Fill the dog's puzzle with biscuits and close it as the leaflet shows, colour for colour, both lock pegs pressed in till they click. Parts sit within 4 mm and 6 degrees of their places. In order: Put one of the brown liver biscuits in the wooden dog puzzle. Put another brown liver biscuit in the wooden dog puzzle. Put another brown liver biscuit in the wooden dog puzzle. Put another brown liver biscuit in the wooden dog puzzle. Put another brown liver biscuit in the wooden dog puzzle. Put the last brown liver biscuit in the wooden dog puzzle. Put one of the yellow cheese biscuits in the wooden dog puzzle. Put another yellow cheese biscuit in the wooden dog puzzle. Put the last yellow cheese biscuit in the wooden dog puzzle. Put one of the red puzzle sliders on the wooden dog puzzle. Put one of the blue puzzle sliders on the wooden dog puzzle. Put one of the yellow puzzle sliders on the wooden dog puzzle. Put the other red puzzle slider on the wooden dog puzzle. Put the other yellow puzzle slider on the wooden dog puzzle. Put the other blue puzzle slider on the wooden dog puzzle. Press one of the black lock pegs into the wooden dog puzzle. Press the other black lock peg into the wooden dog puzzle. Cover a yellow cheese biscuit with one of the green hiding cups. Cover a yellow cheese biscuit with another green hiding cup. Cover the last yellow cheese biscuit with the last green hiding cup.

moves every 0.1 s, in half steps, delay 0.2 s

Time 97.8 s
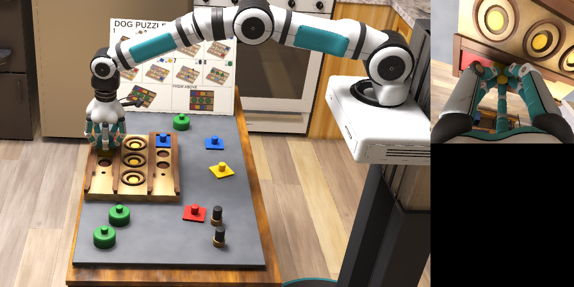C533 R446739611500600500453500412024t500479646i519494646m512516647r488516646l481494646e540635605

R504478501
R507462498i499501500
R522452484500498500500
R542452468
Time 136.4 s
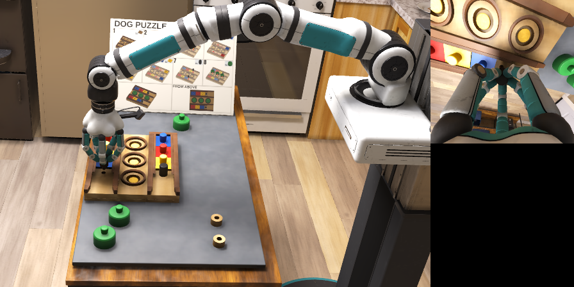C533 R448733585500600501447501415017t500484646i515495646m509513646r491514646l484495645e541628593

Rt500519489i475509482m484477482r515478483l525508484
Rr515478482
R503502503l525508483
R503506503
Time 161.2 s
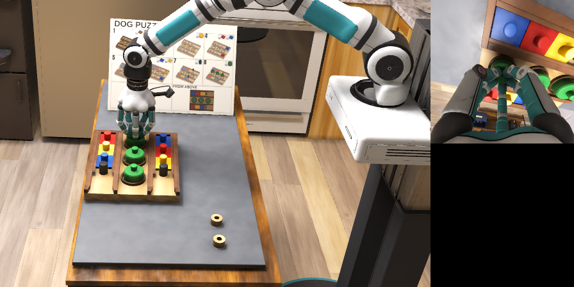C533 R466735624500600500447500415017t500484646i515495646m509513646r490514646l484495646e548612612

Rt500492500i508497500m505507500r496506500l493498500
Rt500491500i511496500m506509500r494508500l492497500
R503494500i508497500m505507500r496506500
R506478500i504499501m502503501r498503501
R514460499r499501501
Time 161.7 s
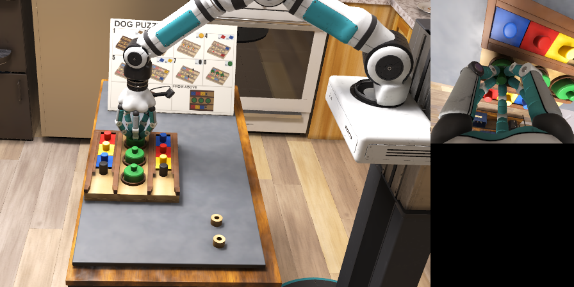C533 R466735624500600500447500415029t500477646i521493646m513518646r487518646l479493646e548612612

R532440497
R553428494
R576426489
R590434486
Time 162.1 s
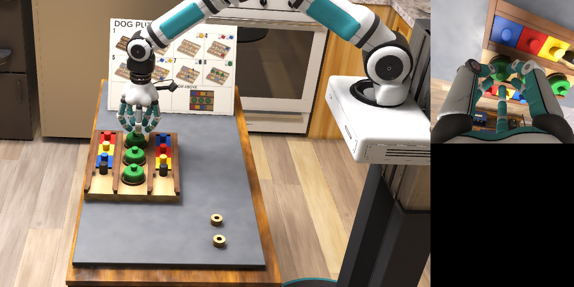C533 R469728623499600500447500415036t500474646i525492647m515521647r485522647l475492647e551605611

R598444485
R601450485
R604456485
R604462485
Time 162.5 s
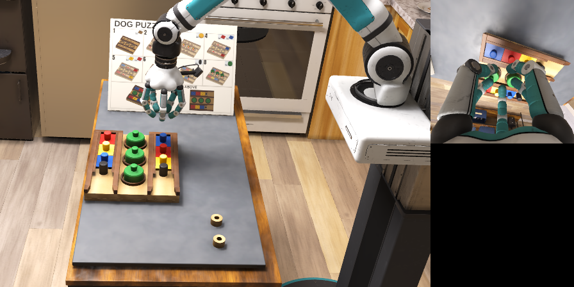C533 R487714620499600500447499415036t500474646i525492647m515521647r485522647l475492647e566586609

R600468487
R591472487500500497500
R572480491
R548488494
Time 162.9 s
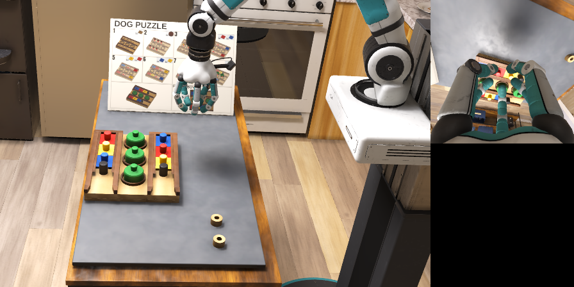C533 R509705617499600500447499415036t500474646i525492647m515521647r485522647l475492647e584573606

R525494498
hold
hold
hold
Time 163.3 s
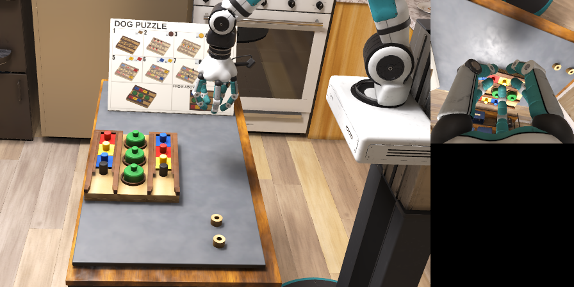C533 R520702616499600500447500415036t500474646i525492647m515521647r485522647l475492647e593568605

hold
hold
hold
hold
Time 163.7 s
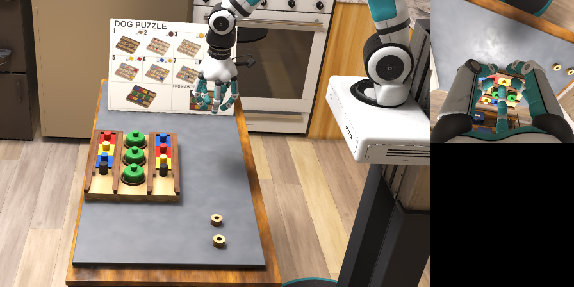C533 R520702616500600500447500415036t500474646i525492647m515521647r485522647l475492647e592568605

hold
hold
hold
hold
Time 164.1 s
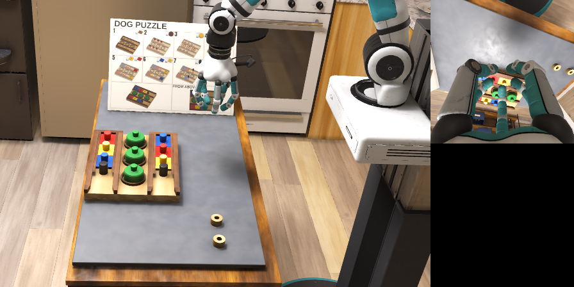C533 R520702616500600500447500415036t500474646i525492647m515521647r485522647l475492647e592568605

hold
hold
hold
hold
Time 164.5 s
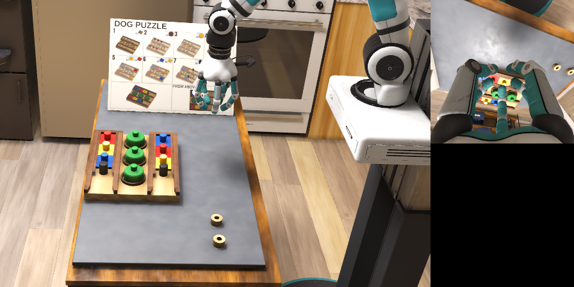C533 R520702616500600500447500415036t500474646i525492647m515521647r485522647l475492647e592568605

done
